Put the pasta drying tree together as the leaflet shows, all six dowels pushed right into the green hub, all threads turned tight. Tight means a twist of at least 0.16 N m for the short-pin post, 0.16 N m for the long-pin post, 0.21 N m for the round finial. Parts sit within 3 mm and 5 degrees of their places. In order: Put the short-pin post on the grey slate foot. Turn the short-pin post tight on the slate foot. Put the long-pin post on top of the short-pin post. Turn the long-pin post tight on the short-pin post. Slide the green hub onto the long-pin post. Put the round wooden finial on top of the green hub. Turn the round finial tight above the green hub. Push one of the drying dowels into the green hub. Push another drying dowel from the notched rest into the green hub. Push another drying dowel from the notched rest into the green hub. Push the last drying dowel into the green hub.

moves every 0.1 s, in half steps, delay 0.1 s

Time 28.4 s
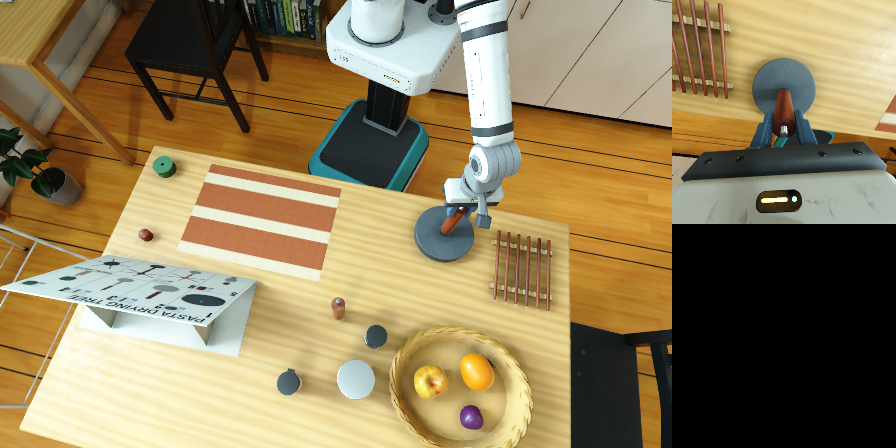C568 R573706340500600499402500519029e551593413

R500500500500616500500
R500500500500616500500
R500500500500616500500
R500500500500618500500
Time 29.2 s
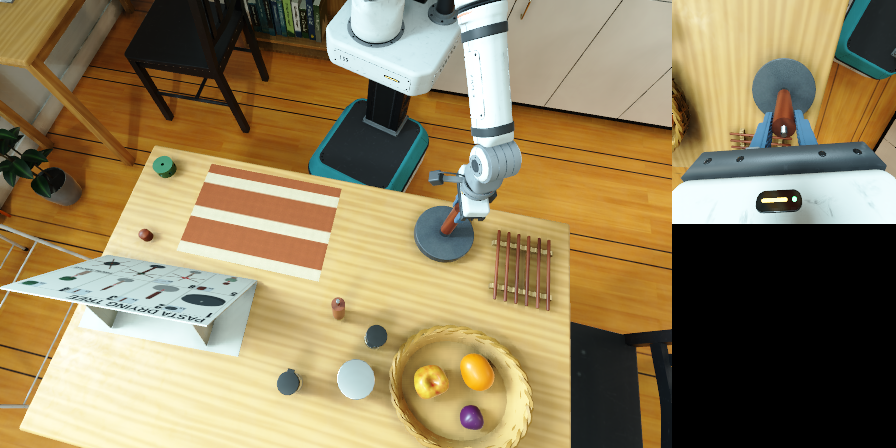C568 R573706340500600500523500597029e551593412

R500500500500618500500
R500500500500594500500
R500500500500550500500
hold
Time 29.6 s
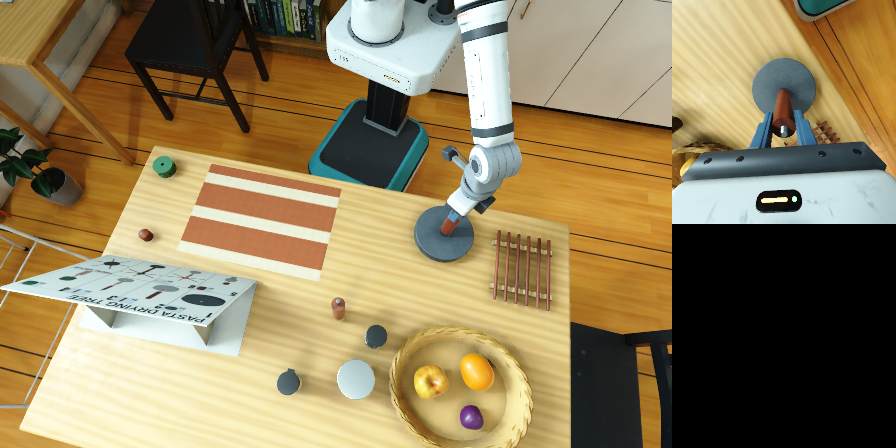C568 R573706340500600500581500559029e551593412

hold
R500500502500500500500
hold
R500500500500500500510
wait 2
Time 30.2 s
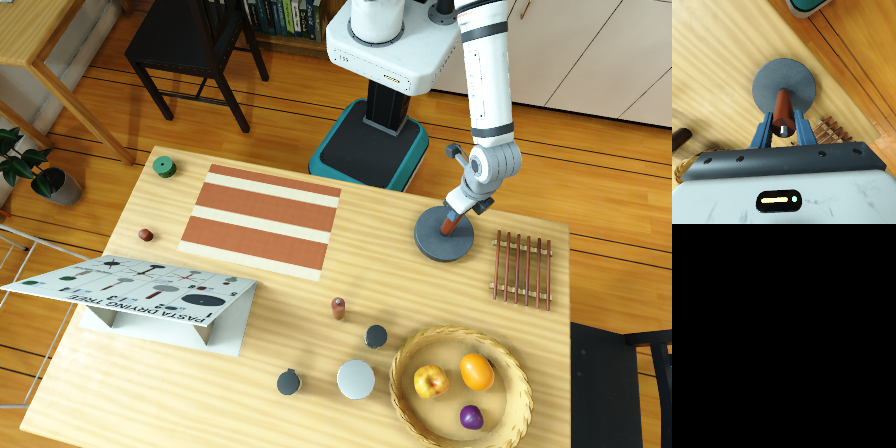C568 R573706340500600500582500557032e551593412

hold
R500500502500492500500
R500500502500454500500
R500500500500412500500
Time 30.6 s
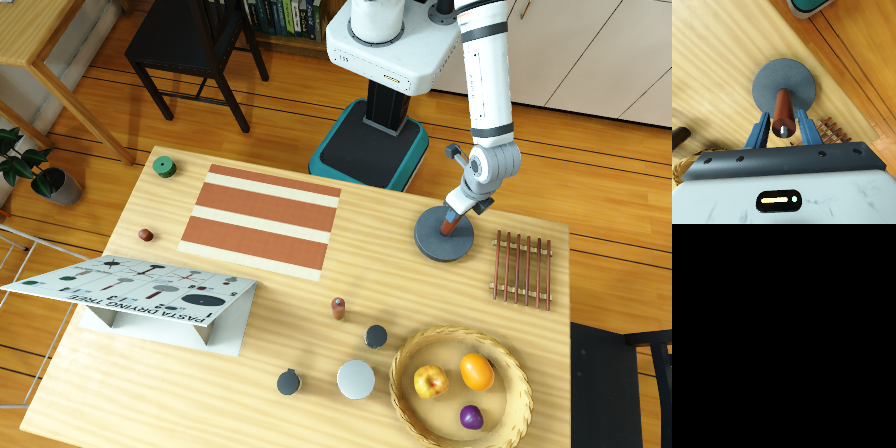C568 R573706340500600500575500566039e551593412

R500500500500388500500
R500500500500384500500
R500498500500382500500
R500498500500382500500
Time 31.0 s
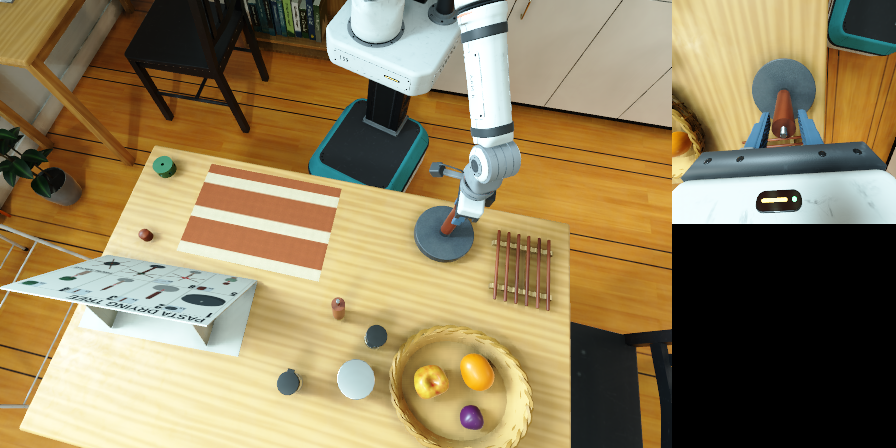C568 R573706340500600499506501600039e551593413

R500500500500382500500
R500500500500382500500
R500500500500382500500
R500500500500382500500
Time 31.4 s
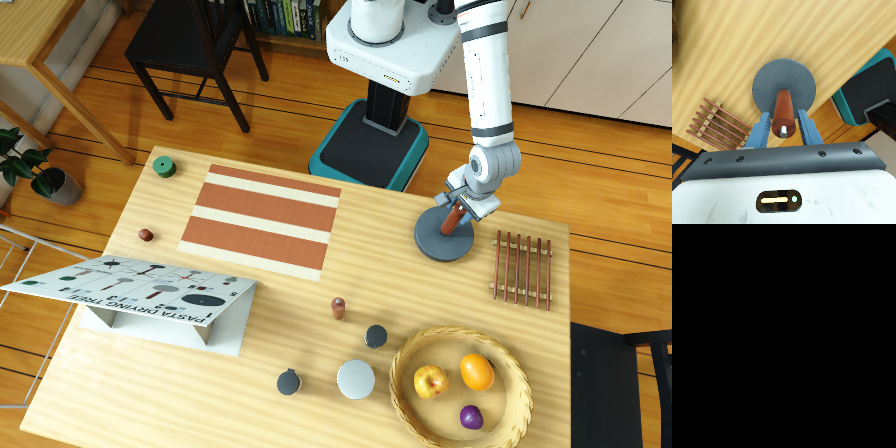C568 R573706340500600499431501573039e551593413

R500500502502382500500
R500500502502382500500
R500498500500382500500
R500498500500380500500
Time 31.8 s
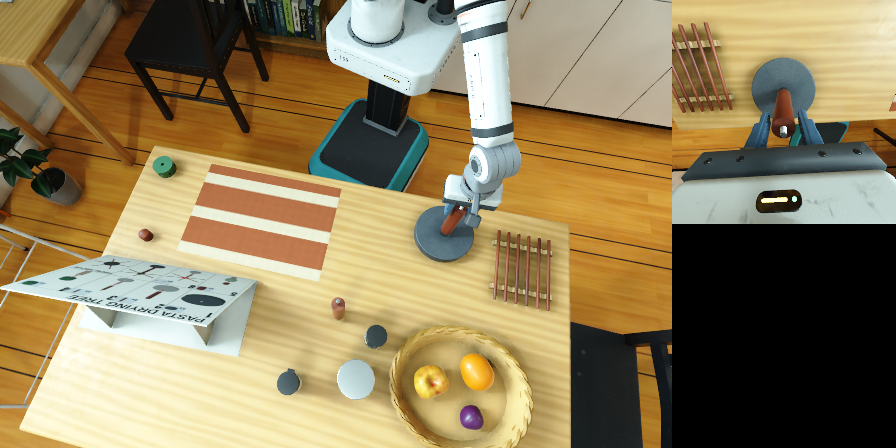C568 R573706340500600500400500500039e551593412

R500498500500380500500
R500500500500382500500
R500500500500382500500
R500500500500382500500
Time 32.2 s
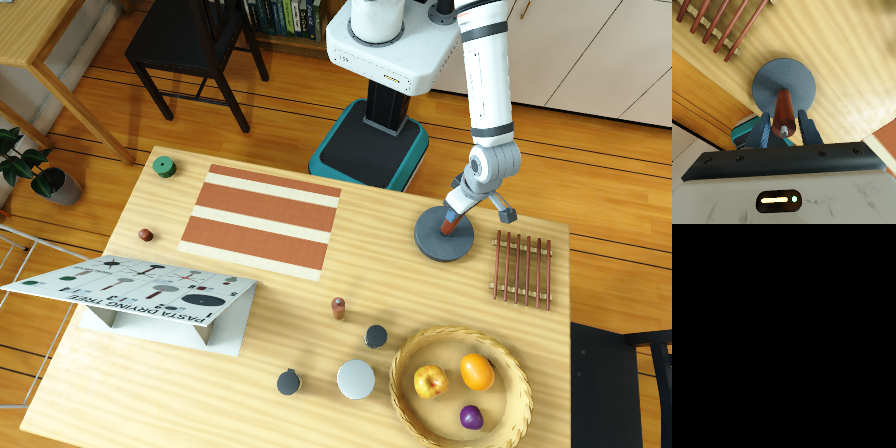C568 R573706340500600500432500427039e551593413

R500500500500382500500
R500500500500382500500
R500500500500382500500
R500500500500382500500
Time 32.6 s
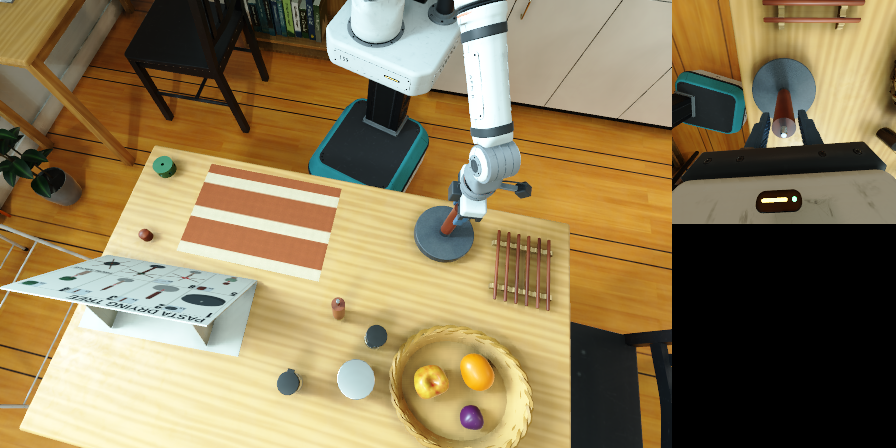C568 R573706340500600500506500400039e551593412

R500500500500382500500
R500500500500390500500
R500498502500426500500
hold
